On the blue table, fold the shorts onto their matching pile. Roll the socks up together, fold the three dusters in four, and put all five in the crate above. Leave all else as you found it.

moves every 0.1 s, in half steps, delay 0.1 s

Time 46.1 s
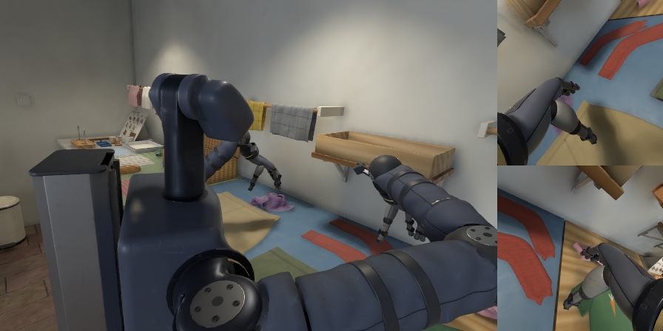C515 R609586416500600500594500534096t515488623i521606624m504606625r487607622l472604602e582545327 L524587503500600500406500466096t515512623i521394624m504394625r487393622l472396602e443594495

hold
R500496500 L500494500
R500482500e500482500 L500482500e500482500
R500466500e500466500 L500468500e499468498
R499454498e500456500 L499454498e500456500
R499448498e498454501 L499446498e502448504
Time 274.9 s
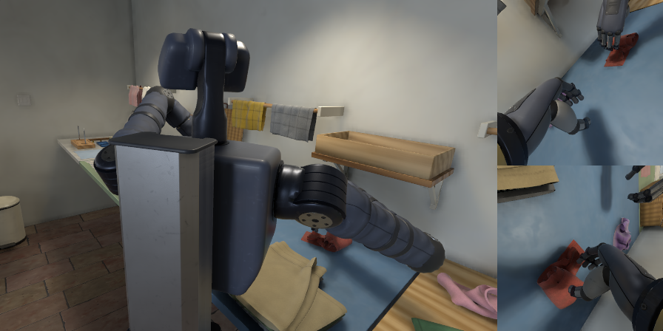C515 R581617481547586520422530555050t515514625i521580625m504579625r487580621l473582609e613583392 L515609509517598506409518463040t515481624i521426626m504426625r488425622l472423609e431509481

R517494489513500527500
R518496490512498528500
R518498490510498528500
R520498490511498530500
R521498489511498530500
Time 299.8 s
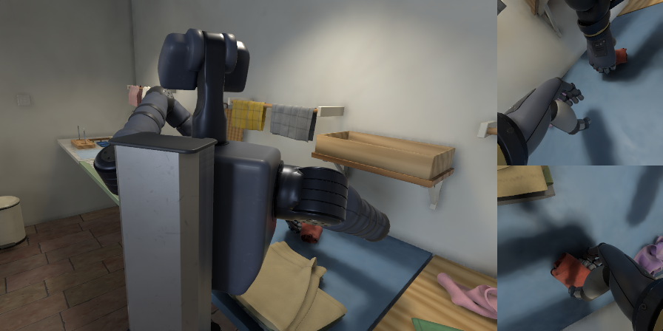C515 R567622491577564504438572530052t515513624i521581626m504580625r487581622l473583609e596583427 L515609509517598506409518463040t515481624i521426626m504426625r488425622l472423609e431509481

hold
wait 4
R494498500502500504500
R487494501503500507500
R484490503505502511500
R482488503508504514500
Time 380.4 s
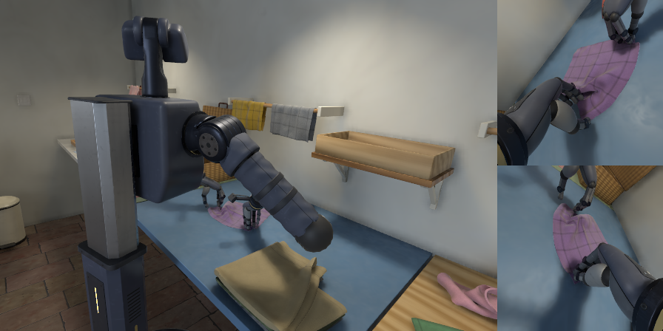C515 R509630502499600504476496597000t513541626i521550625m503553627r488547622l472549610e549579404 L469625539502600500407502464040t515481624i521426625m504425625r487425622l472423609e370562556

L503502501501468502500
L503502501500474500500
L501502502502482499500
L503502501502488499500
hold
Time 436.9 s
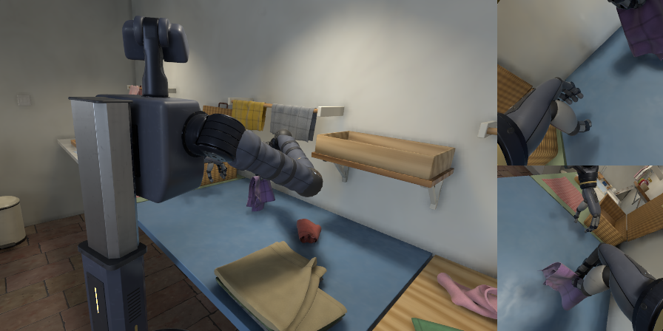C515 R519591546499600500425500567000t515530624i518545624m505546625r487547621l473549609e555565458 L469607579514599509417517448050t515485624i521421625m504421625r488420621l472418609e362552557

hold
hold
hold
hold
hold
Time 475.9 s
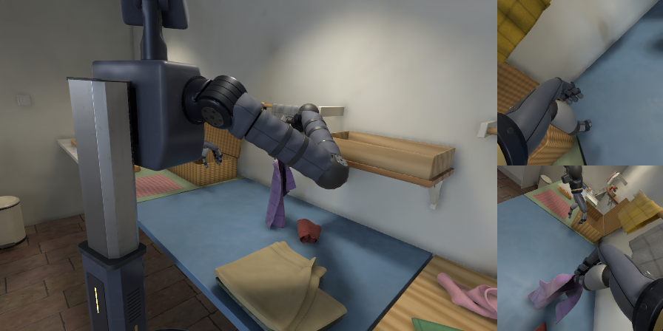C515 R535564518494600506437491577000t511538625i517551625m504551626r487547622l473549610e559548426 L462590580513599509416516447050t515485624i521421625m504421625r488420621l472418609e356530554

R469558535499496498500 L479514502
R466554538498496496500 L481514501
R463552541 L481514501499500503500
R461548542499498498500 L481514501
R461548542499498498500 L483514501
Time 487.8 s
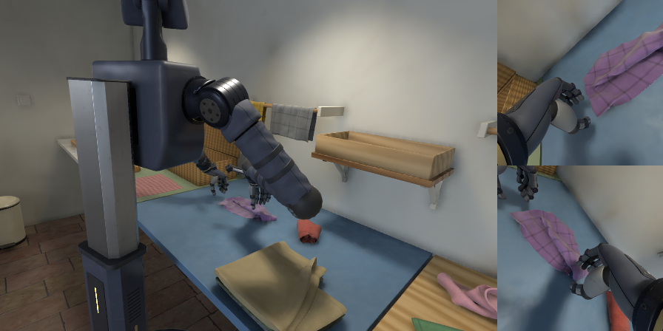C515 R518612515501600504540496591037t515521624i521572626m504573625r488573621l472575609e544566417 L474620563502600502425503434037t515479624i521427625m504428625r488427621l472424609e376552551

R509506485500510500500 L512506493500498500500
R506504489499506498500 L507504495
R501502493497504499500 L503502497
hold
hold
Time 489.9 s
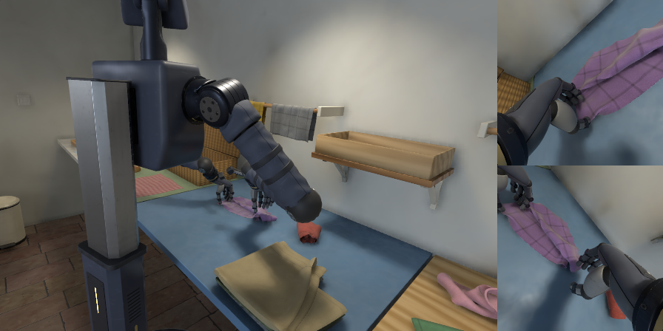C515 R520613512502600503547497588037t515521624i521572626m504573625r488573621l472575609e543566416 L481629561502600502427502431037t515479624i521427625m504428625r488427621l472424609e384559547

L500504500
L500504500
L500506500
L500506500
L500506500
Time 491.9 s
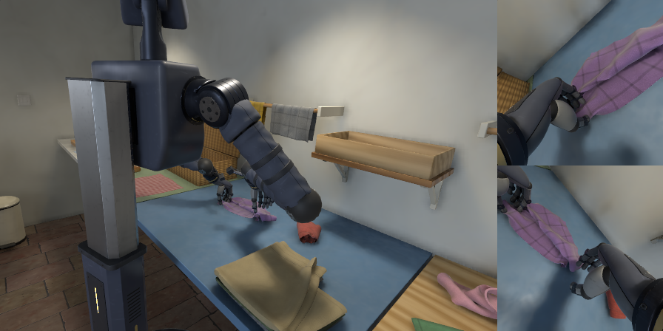C515 R520613512502600503547497588037t515521624i521572626m504573625r488573621l472575609e543566416 L481630561501600502427502431021t514474625i521438625m504439625r488438622l472436609e384559547

Lt501494500i500505500m500505500r500505500l500505500
Lt501494500i500505500m500505500r500505500l500505500
Lt501494500i500505500m500505500r500505500l500506500
Lt501493500i500506500m500505500r500505500l500506500
Lt501493500i500506500m500505500r500505500l500506500
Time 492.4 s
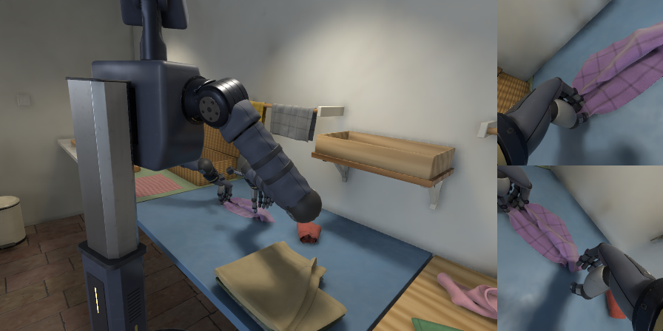C515 R520613512502600503547497588037t515521624i521572626m504573625r488573621l472575609e543566416 L481630561502600502427502431007t514467625i521446626m504446625r488446622l472444609e384559547

Lt500493500i500506499m500505500r500505500l500506500
Lt500492499i500505498m500506499r500505500
L498508501t501493498m500502499
Lt502485495i499508497m500504498
Lt503478492i498512496m501506497
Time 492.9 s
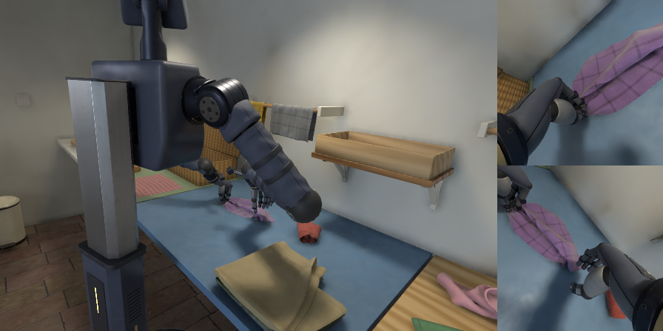C515 R520613512502600503547497588037t515521624i521572626m504573625r488573621l472575609e543566416 L481630561502600502427503432000t514464626i522450625m504450626r488453622l472451610e384559547

Lt503476491i498513495m501507497
hold
hold
hold
Li497512495
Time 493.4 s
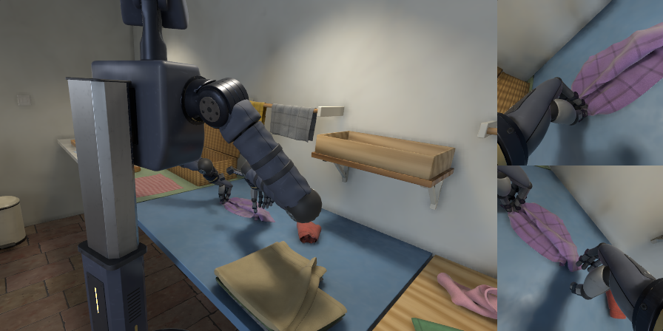C515 R520613512502600503547497588037t515521624i521572626m504573625r488573621l472575609e543566416 L481630561502600502427503432000t514463625i521451625m504451626r488453622l472451609e384559547

hold
L497510499
Lt504476491
hold
L496508502
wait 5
L491500499
L487490499
L478478499
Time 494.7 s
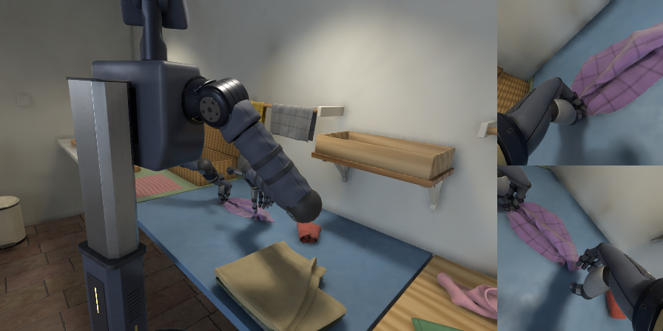C515 R520613512502600503547497588037t515521624i521572626m504573625r488573621l472575609e543566416 L480630561502600502427502431000t513462625i520451625m504451626r488453622l472451609e384559547

L469472498
L461478499500498500500
L456488499500496500500
L454496500499494498500
L456498499
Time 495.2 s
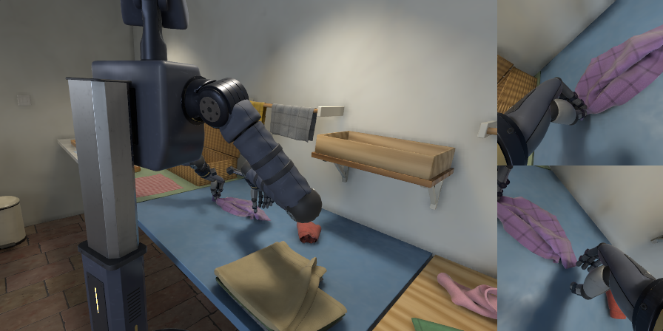C515 R520613512502600503547497588037t515521624i521572626m504573625r488573621l472575609e543566416 L469625561502600502429503429000t513462625i520451625m504451626r488453622l472451609e372555547

L465498499500498500500
L476500499500498500500
L489502500
hold
hold
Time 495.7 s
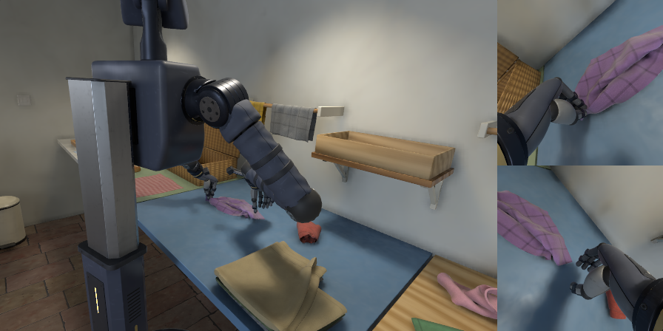C515 R520613512502600503547497588037t515521624i521572626m504573625r488573621l472575609e543566416 L463625561503600502430503428000t513462625i520451625m504451626r488453622l472451609e367554546

hold
R500498500503500503500 L502490499
R501496497504502505500 L506480498
R502494495503502507500 L507468497501500497500e499486509
R502490495505504511500 L509460496500500494500e498484512
R503488497508504514500 L513448495498500494500
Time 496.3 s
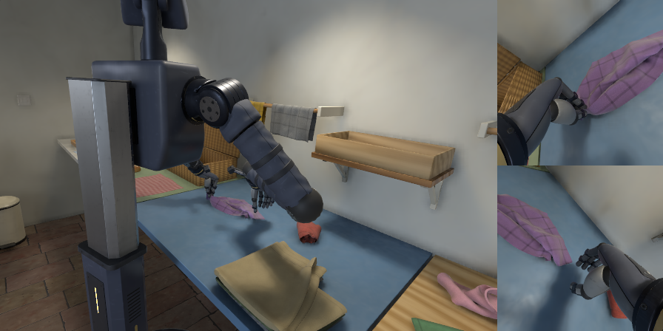C515 R520612511497600505548496588037t515521624i521572626m504573625r488573621l472575609e544565413 L465619560504600502430504428000t513462625i520451625m504451626r488453622l472451609e367552548

R502488495509506516500 L517436495498500494500
R504484494510506518500 L519428494497500493500
R503484492510506520500 L521424493497500493500
R503484492510506520500 L524424494499500492500
R502484495510506520500 L526424495499500492500e512476519
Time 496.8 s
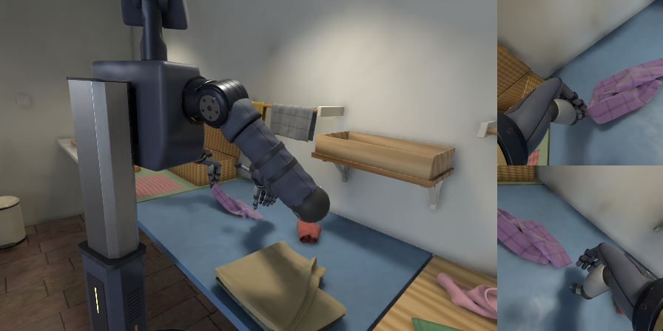C515 R520608510482597515554497584037t515521624i521572626m504573625r488573621l472575609e546561406 L470601559511599500431507428000t513463625i520451625m504451626r488453622l472451609e367547551

R501484497510506520500 L526424495497502493500
R504484498510506520500 L529424497495502493500
R501486497510506520500 L529424497494502492500
R501484497511506517500e507482482 L529424497496504491500
R500484500513506516500 L529424497497504493500
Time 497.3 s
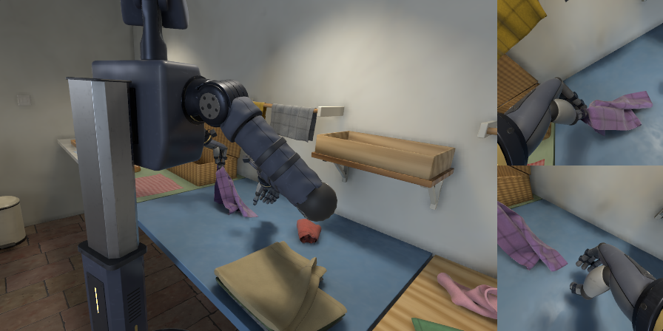C515 R520604510465590526558499581037t515521624i521572626m504573625r488573621l472575609e548556400 L478579558519598497430511429000t513463625i520451625m504451626r488453622l472451609e372541556

R500484500513504516500 L529424497495504493500
R499484503514504518500 L529424497494504492500
R500482504514506518500 L528422499496502491500e525470518
R499482503514506518500 L525422498496502491500e523468519
R497480503516506517500 L521424498494504492500
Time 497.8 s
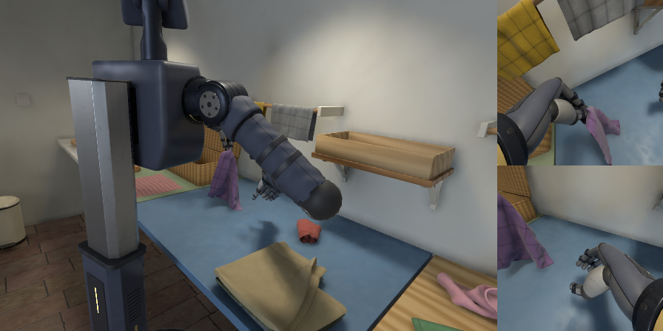C515 R519598511453579539563499578037t515521624i521572626m504573625r488573621l472575609e548554395 L486558557526596492429513431000t513462625i520451625m504451626r488453622l472451609e379534561

R498480505516506517500 L518424497494504492500
R496480506514504518500 L516426497495504489500
R496484506513504516500 L512434497496504491500
R499486507512504514500 L508442499495504493500
R498486505510504513500 L506452500495504493500
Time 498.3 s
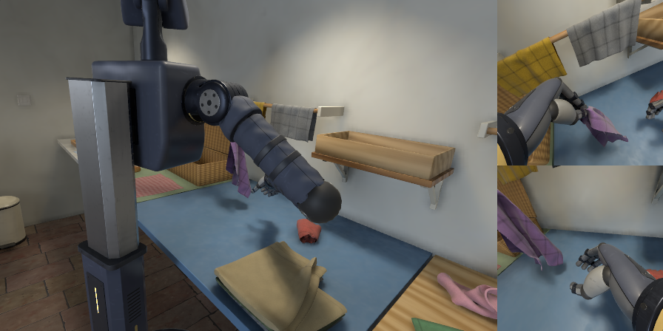C515 R518593513444565551566499575037t515521624i521572626m504573625r488573621l472575609e546554391 L491539556533593487428516433000t513462625i520451625m504451626r488453622l472451609e384528564

R497488503508504510500 L504462498497504493500
R497492503507502506500 L504472498498502494500
R499494503504500505500 L502480499
R501498502502500504500 L500490500
R500500500 L500496500
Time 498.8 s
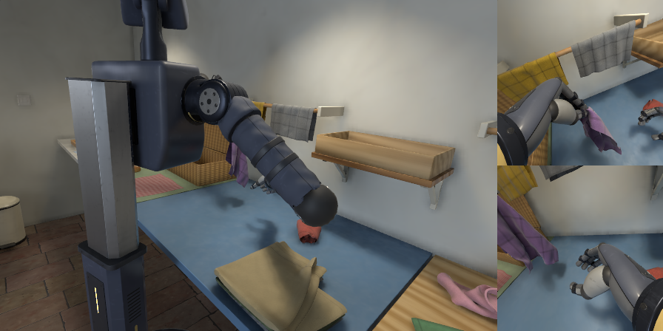C515 R518590514440557556568500574037t515521624i521572626m504573625r488573621l472575609e544555391 L492530555537592484427517434000t513462625i520451625m504451626r488453622l472451609e385525565

hold
hold
hold
hold
hold
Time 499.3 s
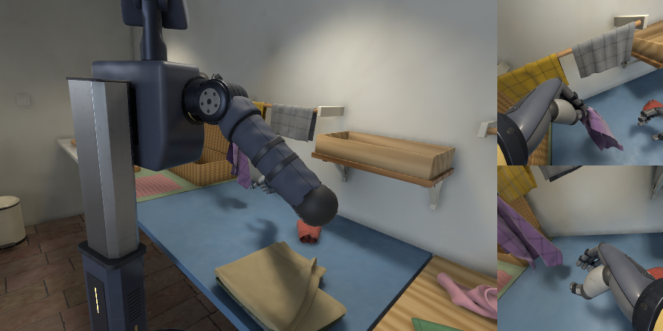C515 R517590514440557556568500573037t515521624i521572626m504573625r488573621l472575609e544555390 L492530555537592484427517434000t513462625i520451625m504451626r488453622l472451609e385525565

hold
hold
hold
hold
hold
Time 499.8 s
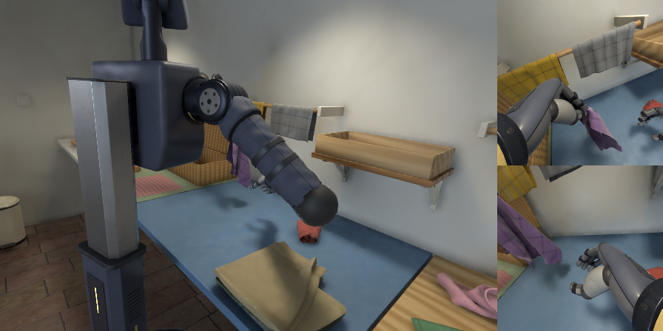C515 R517590514440557556568500573037t515521624i521572626m504573625r488573621l472575609e544555390 L492530555537592484427517434000t513462625i520451625m504451626r488453622l472451609e385525565

hold
hold
hold
hold
hold
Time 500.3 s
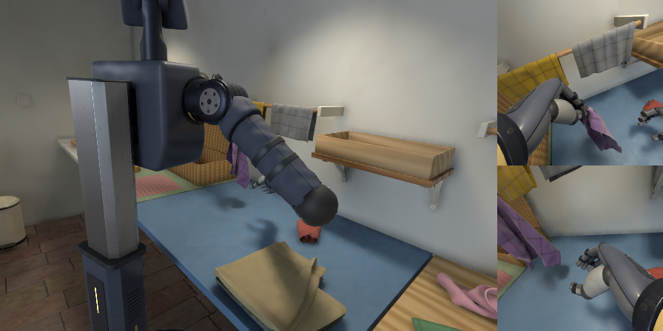C515 R517590514440557556568500573037t515521624i521572626m504573625r488573621l472575609e544555390 L492530555537592484427517434000t513462625i520451625m504451626r488453622l472451609e385525565

hold
hold
hold
hold
hold
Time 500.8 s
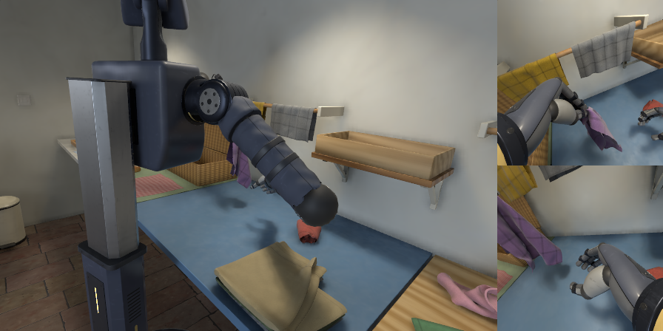C515 R517590514440557556568500573037t515521624i521572626m504573625r488573621l472575609e544555390 L492530555537592484427517434000t513462625i520451625m504451626r488453622l472451609e385525565

hold
hold
hold
hold
hold
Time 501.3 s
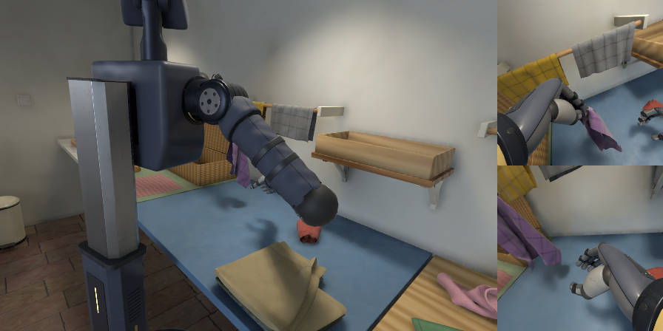C515 R517590514440557556568500573037t515521624i521572626m504573625r488573621l472575609e544555390 L492530555537592484427517434000t513462625i520451625m504451626r488453622l472451609e385525565

hold
hold
hold
hold
hold
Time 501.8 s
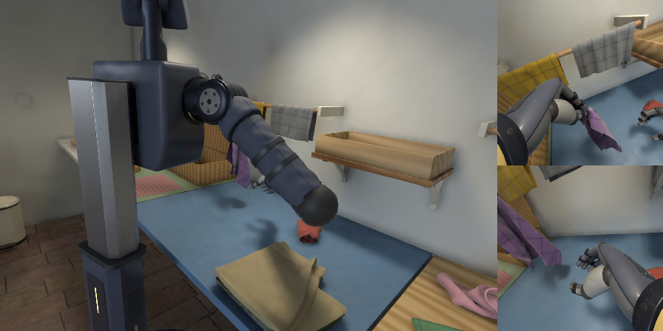C515 R517590514440557556568500573037t515521624i521572626m504573625r488573621l472575609e544555390 L492530555537592484427517434000t513462625i520451625m504451626r488453622l472451609e385525565

hold
hold
hold
hold
hold
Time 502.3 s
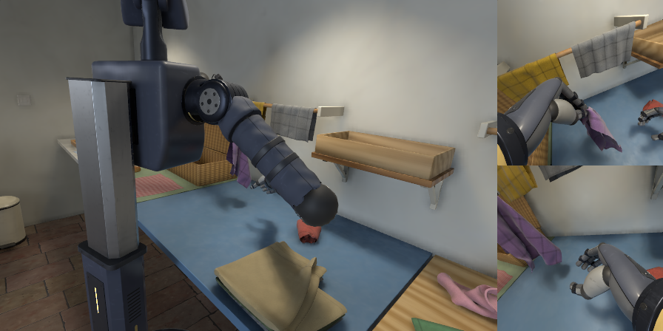C515 R517590514440557556568500573037t515521624i521572626m504573625r488573621l472575609e544555390 L492530555537592484427517434000t513462625i520451625m504451626r488453622l472451609e385525565

hold
hold
Re513486505
Re528472510
Re531470513
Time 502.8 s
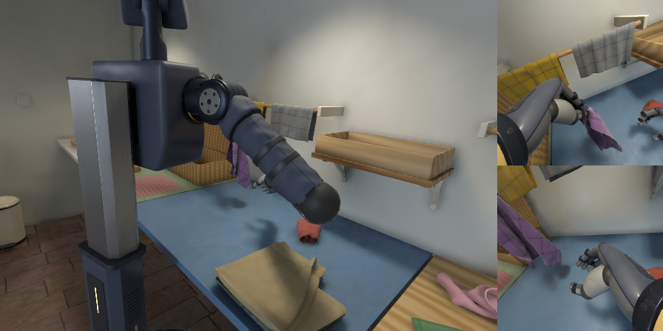C515 R517590514440557556568500573037t515521624i521572626m504573625r488573621l472575609e547552392 L492530555537592484427517434000t513462625i520451625m504451626r488453622l472451609e385525564

Re529472512
Re528472514
R497498499500502500500t500501500e522476512
R495496498503506501500e503496501
R490494498504508500500e483516490
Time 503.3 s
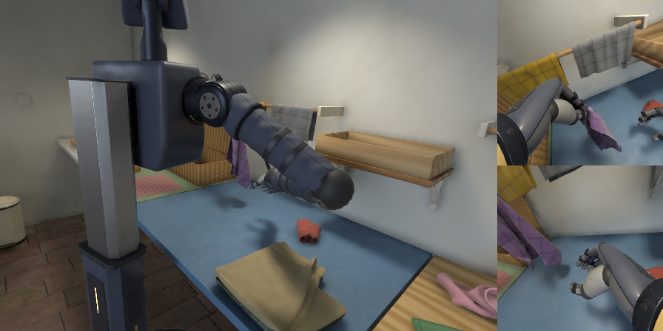C515 R517590514441556558569499572036t515521624i521572626m504573625r488573621l472575609e553547394 L492530555537592484427517434000t513462625i520451625m504451626r488453622l472451609e385525565

R481492497505514502500
R477490497507522501500
R472488495510526502500
R468486496510528502500
R468486501510528502500
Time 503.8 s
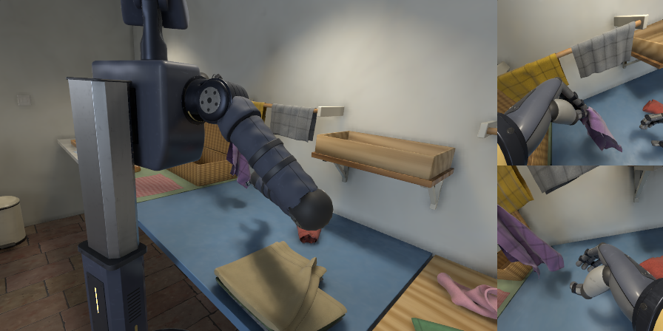C515 R511587513453551572582496557036t515521624i521572626m504573625r488573621l472575609e537561388 L492530555537592484427517434000t513462625i520451625m504451626r488453622l472451609e385525564

R468488502512528504500e401564492
R468488507512530504500e393560497
R468490511510530504500e386556507
R464490517511528506500e381550515
R462494523512526508500
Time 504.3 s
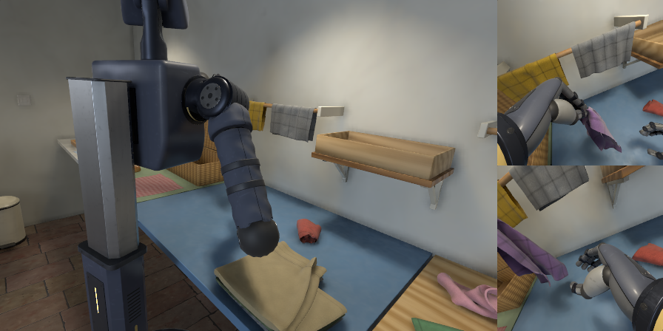C515 R503583516473541587595495531036t515521624i521572626m504573625r488573621l472575609e507576389 L492530555537592484427517434000t513462625i520451625m504451626r488453622l472451609e385525564

R461496527513524510500
R464494528511524511500e411524537
R468494527510522509500e448518541
R475496523509516507500e472514538
R482498519507512506500e484510529
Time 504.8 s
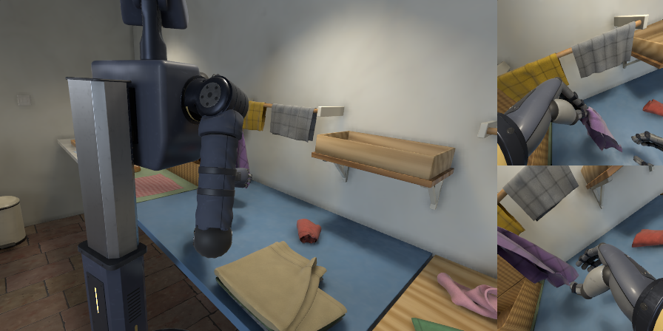C515 R494581524489530595599501511036t515521624i521572626m504573625r488573621l472575609e486583398 L492530555537592484427517434000t513462625i520451625m504451626r488453622l472451609e385525564

R488498512503508503500e493508520
hold
hold
hold
R500500500
hold
